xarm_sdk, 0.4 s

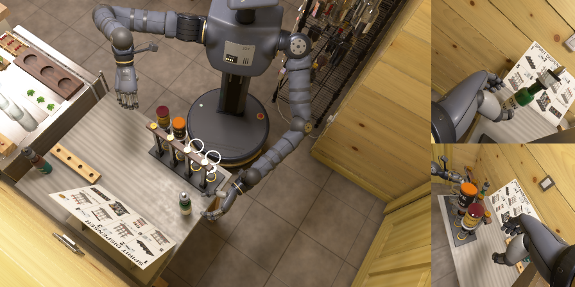R 440 -340 343, 0 0 -100, 97 25 0, 58, tips 15 10 124, 21 83 125, 4 83 125, -12 83 122, -28 86 109. L 716 -22 86, 19 -95 -24, -98 -20 0, 58, tips 15 -10 125, 21 -83 126, 4 -83 126, -12 -84 122, -28 -86 109. Base. Camera 1079 31 1463, -42 -4 -91, -19 98 4
right.set_servo_cartesian([440.3, -339.9, 342.7, 179.9, 0.0, 104.7])
right.set_gripper_position(516)
right.move_thumb(15.1, 10.1, 124.3)
right.move_index(20.9, 83.5, 125.4)
right.move_middle(4.0, 83.2, 125.5)
right.move_ring(-12.3, 83.4, 121.6)
right.move_little(-27.6, 85.5, 109.5)
left.set_servo_cartesian([716.2, -22.2, 86.5, 179.8, -76.0, -78.4])
left.set_gripper_position(516)
left.move_thumb(15.2, -10.0, 124.6)
left.move_index(21.0, -83.4, 125.6)
left.move_middle(4.2, -83.3, 125.6)
left.move_ring(-12.2, -83.5, 121.6)
left.move_little(-28.0, -85.9, 109.3)
base.move(0.0, 0.0, 0.0)

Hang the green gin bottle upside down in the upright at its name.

right.set_servo_cartesian([440.3, -339.9, 342.5, 179.9, 0.0, 104.7])
right.set_gripper_position(513)
right.move_thumb(15.1, 9.5, 124.3)
right.move_index(20.9, 83.3, 125.4)
right.move_middle(4.0, 83.0, 125.5)
right.move_ring(-12.3, 83.0, 121.6)
left.set_servo_cartesian([718.5, -31.2, 82.9, 180.7, -75.9, -79.2])
left.set_gripper_position(519)
left.move_thumb(15.2, -9.8, 124.6)
left.move_index(21.1, -83.2, 125.6)
left.move_middle(4.2, -82.9, 125.6)
left.move_ring(-12.1, -83.7, 121.6)
left.move_little(-28.1, -86.1, 109.3)
